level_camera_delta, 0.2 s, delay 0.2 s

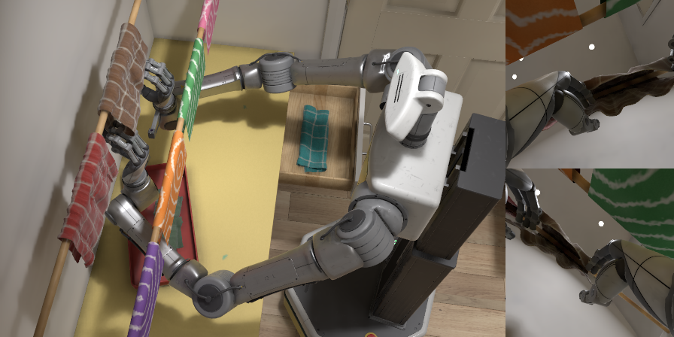R -296 1222 924, -67 -74 7, 72 -67 -20, 46, tips 14 20 134, 24 82 135, 7 82 135, -11 82 131. L -329 1189 737, -60 -74 30, -71 67 22, 34, tips 14 -26 134, 25 -76 135, 7 -76 135, -12 -76 131. Base. Camera 2441, 0 88 47, 100 0 0

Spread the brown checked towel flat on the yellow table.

R501479499500500500501t500500500i500500500m500500500r500500500 L500500500500500500501t500500500i500501500 B500500500
